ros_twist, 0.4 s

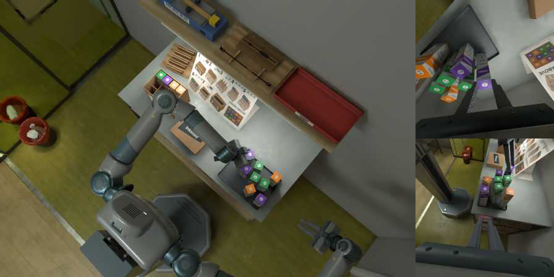R 525 -509 262, -2 57 -82, 100 4 0, 16. L 629 -117 196, 45 -22 -87, 45 89 1, 40. Base. Camera 275 -261 1723, 17 22 -96, 68 -74 -5

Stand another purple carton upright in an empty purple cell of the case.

right_twist: {linear: {x: 0.000, y: 0.000, z: 0.000}, angular: {x: 0.00, y: 0.00, z: 0.00}}
right_gripper: {position: 0.016}
left_twist: {linear: {x: 0.008, y: 0.155, z: 0.120}, angular: {x: 0.00, y: 0.00, z: 0.14}}
left_gripper: {position: 0.038}
cmd_vel: {linear: {x: 0.000, y: 0.000}, angular: {z: 0.000}}
